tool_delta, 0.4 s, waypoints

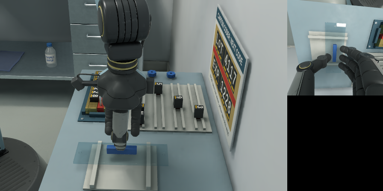R -39 496 645, -2 100 7, 2 -6 100, 24, tips 0 -24 175, 30 23 178, 0 23 178, -30 22 178. Base. Camera 572, 1 52 85, 100 -2 0

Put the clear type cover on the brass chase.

R499499513500500498502t500499500i500501500m500501500r500501500 B499500500
